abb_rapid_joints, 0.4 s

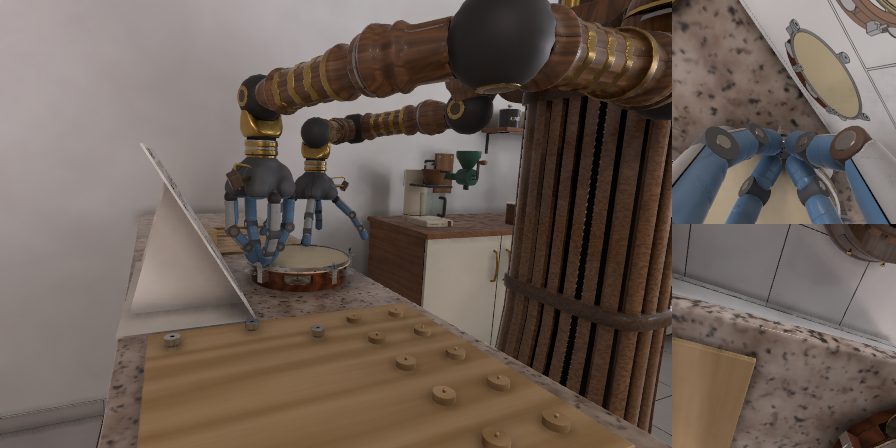R joints 77 87 -100 132 81 -83 -7, 497 -342 909, 2 3 -100, 45 89 4, 195, tips 0 -137 159, 138 0 162, 0 139 161, -138 0 162. L joints 14 89 -94 85 89 -86 -99, 700 -70 943, -1 0 -100, 99 17 -1, 11, tips 0 15 179, 16 0 179, 0 -16 180, -16 0 180. Torso joints 293. Base. Camera 864 655 1121, -39 -91 -16, -92 39 3
T_ROB_R: MoveAbsJ [76.6,86.9,-99.9,131.7,81.2,-82.6,-7.4], vmax, fine, tool0;
T_ROB_R: g_MoveTo 195.4;
T_ROB_R: Set_thumb [0.0,-137.1,158.9];
T_ROB_R: Set_index [138.2,-0.1,162.0];
T_ROB_R: Set_middle [-0.1,138.6,161.3];
T_ROB_R: Set_ring [-137.9,0.1,161.8];
T_ROB_L: MoveAbsJ [13.9,88.6,-93.7,84.8,89.1,-86.1,-99.2], vmax, fine, tool0;
T_ROB_L: g_MoveTo 11.4;
T_ROB_L: Set_thumb [0.0,15.1,179.1];
T_ROB_L: Set_index [16.0,0.2,179.4];
T_ROB_L: Set_middle [0.0,-15.9,180.1];
T_ROB_L: Set_ring [-15.8,0.0,180.0];
Set_torso [292.5];
Set_base [0.0,0.0,0.0];

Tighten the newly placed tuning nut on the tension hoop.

T_ROB_R: MoveAbsJ [75.0,87.4,-100.5,131.1,81.1,-83.8,-6.2], vmax, fine, tool0;
T_ROB_R: Set_thumb [0.0,-137.7,158.8];
T_ROB_R: Set_index [138.5,-0.1,161.7];
T_ROB_R: Set_middle [-1.1,132.6,165.3];
T_ROB_R: Set_ring [-138.5,0.1,162.2];
T_ROB_L: MoveAbsJ [13.8,88.3,-93.9,84.6,88.8,-86.0,-99.8], vmax, fine, tool0;
T_ROB_L: g_MoveTo 0.0;
T_ROB_L: Set_thumb [0.0,7.8,176.0];
T_ROB_L: Set_index [6.0,0.2,174.6];
T_ROB_L: Set_middle [0.0,-4.4,174.7];
T_ROB_L: Set_ring [-4.3,0.0,174.7];
Set_base [0.1,0.0,0.0];
